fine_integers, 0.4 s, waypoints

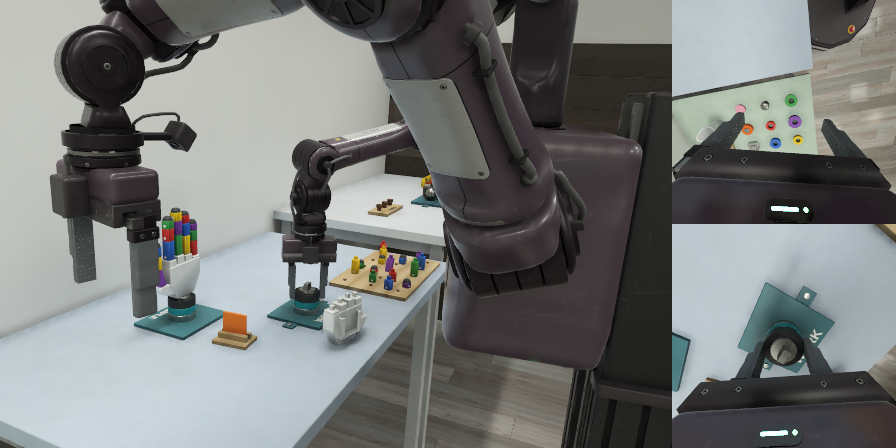R 441 -276 52, 0 0 -100, -90 -43 0, 52. L 444 311 270, 0 -1 -100, -91 41 0, 110. Base. Camera 99 725 466, 27 -93 -24, -96 -29 5
44059,-27615,5165,-26493,16819,23,5245,44396,31097,26981,17040,-26361,70,11000,0,0,0

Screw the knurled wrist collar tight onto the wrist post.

43990,-27914,5198,-17202,26321,64,4887,44362,31054,27008,17044,-26371,55,11000,0,-9,-2
